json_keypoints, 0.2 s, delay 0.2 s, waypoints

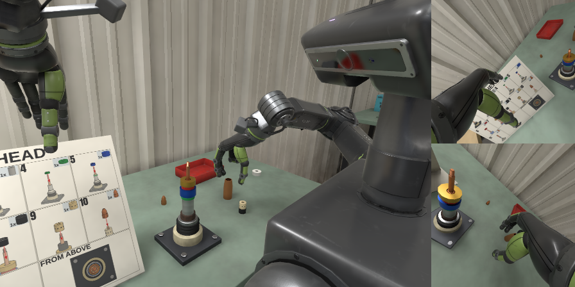R 394 -143 137, 0 1 -100, 100 5 0, 52, tips 15 13 124, 24 80 125, 6 80 125, -10 40 64, -21 39 59. L 411 245 318, 2 0 -100, -94 34 -1, 96, tips 15 12 123, 21 -106 124, 4 -106 125, -13 -107 122, -28 -104 102. Base. Camera -25 335 429, 68 -67 -30, -70 -72 3
{"right": {"points": [393.9, -143.3, 256.8, 358.2, -144.5, 136.6, 430.5, -140.7, 136.9], "thumb": [14.6, 12.9, 124.2], "index": [23.9, 80.0, 125.4], "middle": [6.2, 80.5, 125.2], "ring": [-9.7, 40.1, 64.1], "little": [-21.3, 38.9, 59.3]}, "left": {"points": [408.9, 244.2, 438.1, 356.2, 263.9, 317.3, 465.4, 225.1, 318.9], "thumb": [15.0, 12.0, 123.1], "index": [21.1, -105.7, 124.2], "middle": [4.0, -106.2, 125.3], "ring": [-12.6, -106.9, 121.5], "little": [-28.1, -104.4, 102.2]}, "base": [0.0, 0.0, 0.000]}

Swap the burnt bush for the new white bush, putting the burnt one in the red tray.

{"right": {"points": [396.1, -90.4, 322.1, 359.9, -85.2, 202.1, 432.9, -94.5, 202.2], "thumb": [15.1, 12.5, 124.6], "index": [23.9, 80.1, 125.4], "middle": [6.2, 80.4, 125.2], "ring": [-9.7, 40.1, 66.1], "little": [-21.0, 38.9, 59.5]}, "left": {"points": [408.3, 244.1, 438.4, 355.6, 263.7, 317.5, 464.9, 224.8, 319.2]}, "base": [-0.2, 0.2, 0.000]}
